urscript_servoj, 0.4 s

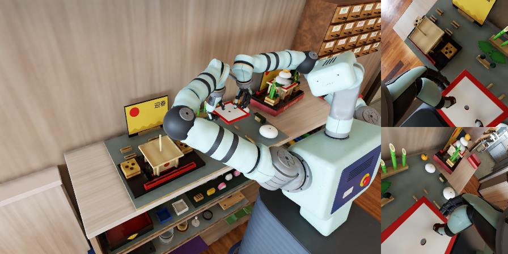R joints 130 27 -82 81 -117 136 -63, 458 47 1040, -2 32 -95, 3 -95 -32, 26, tips 13 20 104, 20 59 106, 5 59 105. L joints 121 79 -82 114 -93 105 -59, 454 157 1048, 3 -70 -71, 4 -71 70, 27, tips 13 -20 105, 21 -59 106, 5 -59 105. Torso joints 162. Base. Camera -137 696 1584, 65 -44 -62, -53 -85 5
servoj([2.2720, 0.4778, -1.4384, 1.4148, -2.0357, 2.3780, -1.1063]) # right
rq_move(172) # right
set_thumb([0.013, 0.020, 0.104]) # right
set_index([0.020, 0.059, 0.106]) # right
set_middle([0.005, 0.059, 0.105]) # right
servoj([2.1162, 1.3825, -1.4374, 1.9954, -1.6211, 1.8293, -1.0330]) # left
rq_move(171) # left
set_thumb([0.013, -0.020, 0.105]) # left
set_index([0.021, -0.059, 0.106]) # left
set_middle([0.005, -0.059, 0.105]) # left
set_torso([0.162])
set_base([0.000, 0.000, 0.0000])

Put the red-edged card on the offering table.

servoj([2.2714, 0.4758, -1.4375, 1.4127, -2.0357, 2.3770, -1.1055]) # right
rq_move(180) # right
set_index([0.020, 0.056, 0.105]) # right
set_middle([0.005, 0.057, 0.105]) # right
servoj([2.1142, 1.3821, -1.4361, 1.9960, -1.6194, 1.8252, -1.0307]) # left
rq_move(176) # left
set_index([0.020, -0.059, 0.106]) # left
set_middle([0.005, -0.055, 0.105]) # left
set_base([0.001, 0.006, -0.0001])
